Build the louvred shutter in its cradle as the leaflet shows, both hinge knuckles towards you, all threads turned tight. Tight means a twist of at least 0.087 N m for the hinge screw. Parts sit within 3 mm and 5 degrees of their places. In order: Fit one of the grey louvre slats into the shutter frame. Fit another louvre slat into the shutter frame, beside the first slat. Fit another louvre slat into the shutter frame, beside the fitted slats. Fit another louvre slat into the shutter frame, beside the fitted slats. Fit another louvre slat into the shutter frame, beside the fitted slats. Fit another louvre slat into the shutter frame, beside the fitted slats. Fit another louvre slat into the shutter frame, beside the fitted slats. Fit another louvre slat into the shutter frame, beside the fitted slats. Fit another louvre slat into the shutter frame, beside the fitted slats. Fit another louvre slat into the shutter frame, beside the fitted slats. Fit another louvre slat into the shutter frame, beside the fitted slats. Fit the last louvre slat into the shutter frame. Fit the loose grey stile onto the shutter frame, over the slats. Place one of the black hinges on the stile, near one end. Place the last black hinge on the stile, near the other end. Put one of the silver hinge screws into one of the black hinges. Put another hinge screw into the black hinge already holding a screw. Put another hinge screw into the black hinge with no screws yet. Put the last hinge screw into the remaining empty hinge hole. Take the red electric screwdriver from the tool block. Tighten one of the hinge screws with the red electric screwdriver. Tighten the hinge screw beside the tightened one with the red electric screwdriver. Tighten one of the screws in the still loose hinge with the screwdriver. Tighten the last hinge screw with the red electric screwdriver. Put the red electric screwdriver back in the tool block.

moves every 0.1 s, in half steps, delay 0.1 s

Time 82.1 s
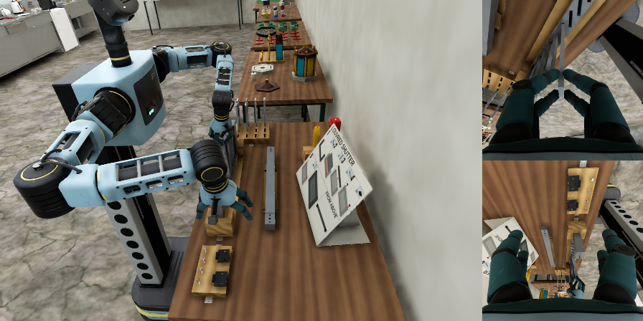C536 R481638389503595531400500510112t519434631i519566631m481566631r481434631e404586359 L469664517486595526416502446002t518507631i519489632m481489631r481508631e473593577

hold
L498500504
L498502504
L498504504
L498506504
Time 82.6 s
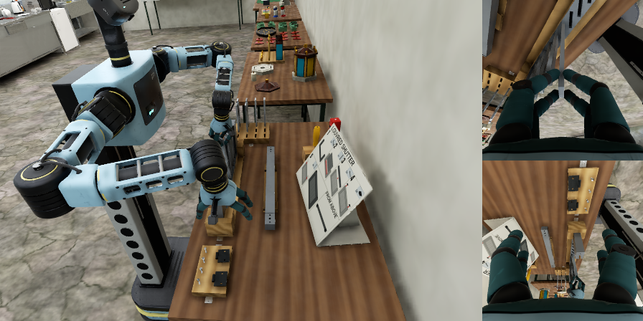C536 R481638389503595531400500510112t519434631i519566631m481566631r481434631e404586359 L469665517486596526416502446002t518507631i519489631m481489631r481508631e473593577

L497508505
L495508506
L499508502503500504500
L505508494508500506500
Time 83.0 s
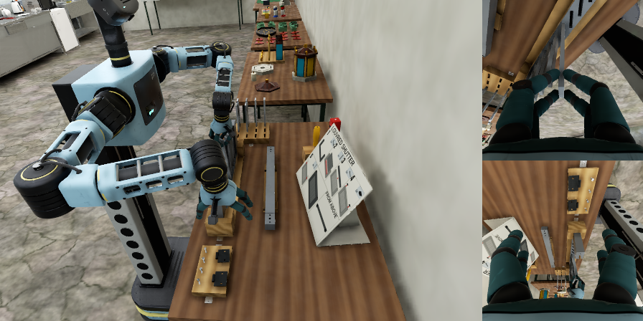C536 R481638389503595531400500510112t519434631i519566631m481566631r481434631e404586359 L469666518486596526416502446002t518507631i519489631m481489631r481508631e473593577

L519510478514500511500
L526512468519500516500
L523508471516500512500
hold
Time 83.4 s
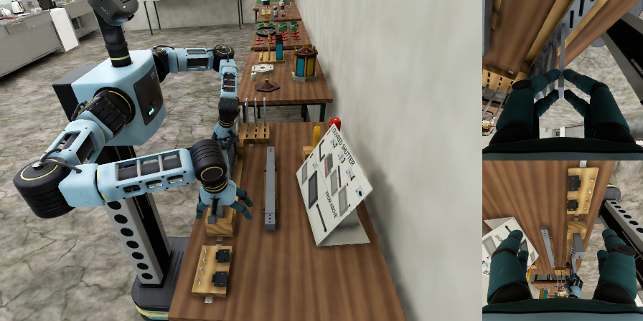C536 R481638389503595531400500510112t519434631i519566631m481566631r481434631e404586359 L472668514479592534416500446002t518507631i519489631m481489631r481508631e476595570

hold
hold
hold
L499502497500500500500t500491496i500517492m500515493r500487493
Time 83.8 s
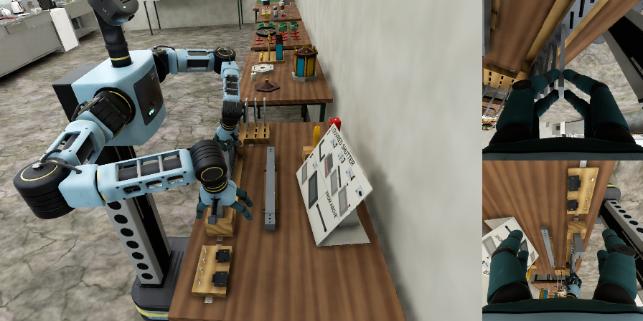C536 R481638389503595531400500510112t519434631i519566631m481566631r481434631e404586359 L473668513478591536416501446002t518507631i519489631m481489631r481508631e477596566

L501506494501500503500t500497499i500506498m500505498r500495498
L501506494t500501500i500499500m500499500r500501500
L499500497502500501500t500503500i500497500m500497500r500503500
L498470504t500505500i500495500m500495500r500505500
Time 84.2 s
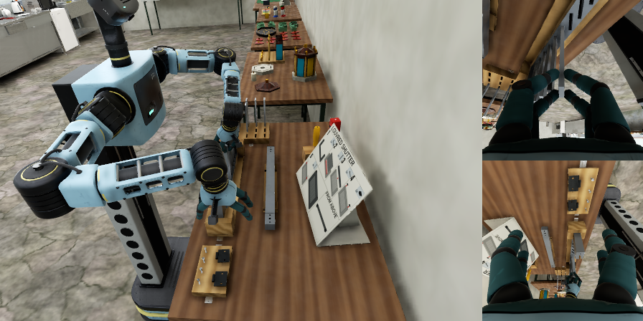C536 R481639389503595531400500510112t519434631i519566631m481566631r481434631e404586359 L473669511476590537416500446006t518510631i519487632m481487631r481510631e478596564

L499442511t500514500i500488499m500487500r500513500e500466513
L507430541500506500500t500511500i500492499m500490500r500511500e492456540
L514438573500512500500m500495500e480458566
L521462608502518501500i500499500r500503500e465470587
